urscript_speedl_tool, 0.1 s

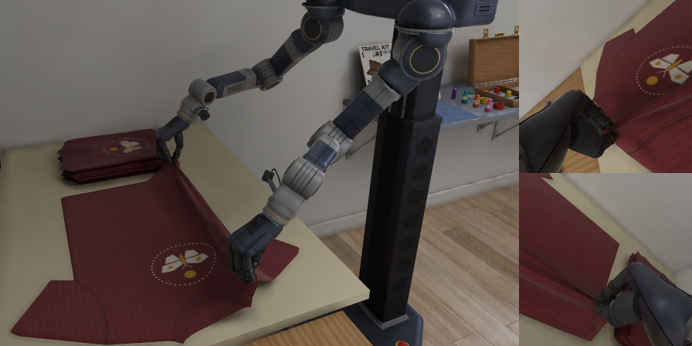R -280 623 1335, -4 100 -1, -91 -4 -41, 1, tips 15 34 125, 21 49 125, 5 51 126, -13 47 121, -28 49 110. L -29 626 786, -4 100 -1, 91 4 42, 0, tips 16 -32 124, 22 -47 125, 4 -47 125, -12 -47 122, -28 -48 110. Base. Camera 1505, 0 45 89, 100 0 0

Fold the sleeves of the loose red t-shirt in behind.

speedl(in_tool([-0.001, 0.040, -0.070, -0.02, -0.03, -0.04]), a=5) # right
rq_move(255) # right
set_thumb([0.000, 0.000, 0.000]) # right
set_index([0.000, 0.000, 0.000]) # right
set_middle([0.000, 0.000, 0.000]) # right
set_ring([0.000, 0.000, 0.000]) # right
set_little([0.000, 0.000, 0.000]) # right
speedl(in_tool([-0.002, -0.040, -0.074, 0.02, 0.01, 0.00]), a=5) # left
rq_move(255) # left
set_thumb([0.000, 0.000, 0.000]) # left
set_index([0.000, 0.000, 0.000]) # left
set_middle([0.000, 0.000, 0.000]) # left
set_ring([0.000, 0.000, 0.000]) # left
set_little([0.000, 0.000, 0.000]) # left
set_base([0.000, 0.000, 0.00])
